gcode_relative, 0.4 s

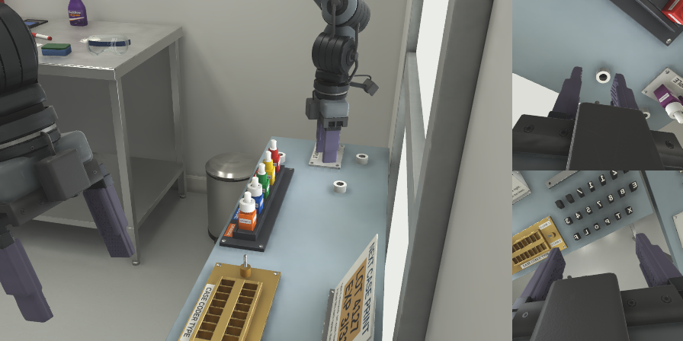R 380 -274 271, 34 0 -94, 0 -100 0, 94. L 349 413 106, 0 -1 -100, -61 79 0, 40. Base. Camera 713 -544 586, -43 78 -46, 87 49 1

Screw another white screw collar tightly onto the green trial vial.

T2 G91 G1 X19.4 Y35.5 Z-47.9 A0.0 B0.0 C31.7 S40.1
